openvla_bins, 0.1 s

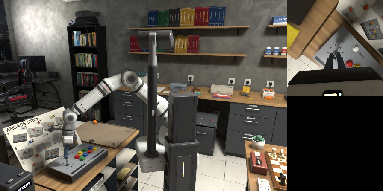R -427 324 1147, -17 97 20, -37 -25 90, 12. Base. Camera 1533, 0 -96 -27

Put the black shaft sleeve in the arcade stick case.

128 130 129 128 128 128 0 128 128 128
